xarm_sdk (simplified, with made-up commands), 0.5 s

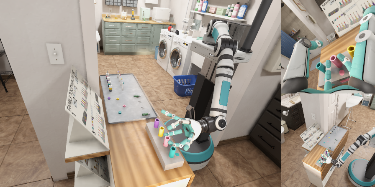R 672 504 113, 99 -9 -9, -9 0 -100, 59, tips 0 -37 147, 112 -37 130, 22 31 147, -22 31 146, -112 -36 130. Base. Camera 1023 910 632, -36 -77 -53, -93 37 9
arm.set_servo_cartesian([671.6, 504.1, 113.1, -95.3, -0.7, -95.2])
arm.set_gripper_position(316)
arm.move_thumb(0.0, -36.7, 146.7)
arm.move_index(111.6, -36.5, 130.3)
arm.move_middle(22.2, 30.6, 146.6)
arm.move_ring(-21.9, 30.8, 146.5)
arm.move_little(-112.0, -36.4, 129.9)
base.move(0.0, 0.0, 0.0)

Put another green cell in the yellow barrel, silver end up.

arm.set_servo_cartesian([661.5, 494.7, 150.8, -97.9, -5.3, -93.3])
arm.set_gripper_position(310)
arm.move_thumb(0.0, -36.1, 146.4)
arm.move_index(112.5, -36.9, 129.4)
arm.move_middle(21.7, 30.2, 146.4)
arm.move_ring(-21.9, 29.9, 146.3)
arm.move_little(-112.2, -36.5, 129.7)
base.move(-0.1, 0.0, 0.0)
